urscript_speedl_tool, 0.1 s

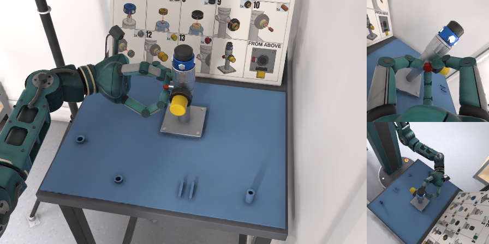R -26 513 563, 98 0 -18, -18 -14 -97, 19, tips 0 -18 135, 15 9 136, -15 9 135. Base. Camera 613, 0 74 67, 100 1 0

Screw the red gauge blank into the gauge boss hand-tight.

speedl(in_tool([0.000, 0.000, 0.000, 0.00, 0.00, 0.00]), a=5)
rq_move(202)
set_thumb([0.000, -0.017, 0.004])
set_index([0.026, 0.019, 0.007])
set_middle([-0.021, 0.011, 0.004])
set_base([0.000, 0.000, 0.00])
